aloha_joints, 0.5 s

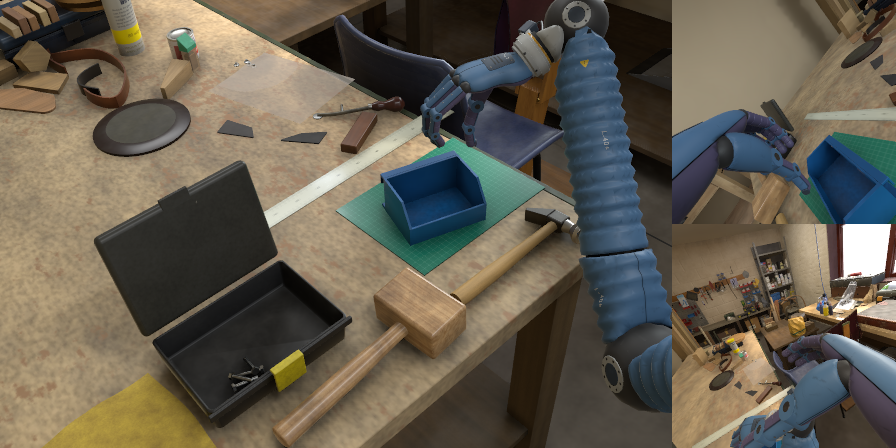R joints 70 26 -39 138 23 -116 121, 614 -51 481, 62 59 -52, 71 -71 3, 116, tips 15 -27 139, 23 111 142, 6 111 142, -11 112 137. L joints 39 -11 -26 101 -63 -116 50, 737 78 170, 16 33 -93, -43 -82 -37, 50, tips 14 -8 144, 23 -74 142, 6 -74 142, -11 -74 137. Torso joints 288. Camera 143 737 799, 61 -42 -67, -64 -76 -9
[0.674, -0.200, -0.453, 1.763, -1.101, -2.016, 0.878, 0.43, 0.014, -0.008, 0.144, 0.023, -0.074, 0.142, 0.006, -0.074, 0.142, -0.011, -0.074, 0.137, 1.229, 0.448, -0.684, 2.411, 0.398, -2.021, 2.109, 1.00, 0.015, -0.027, 0.139, 0.023, 0.111, 0.142, 0.006, 0.111, 0.142, -0.011, 0.112, 0.137, 0.288]

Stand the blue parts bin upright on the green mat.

done
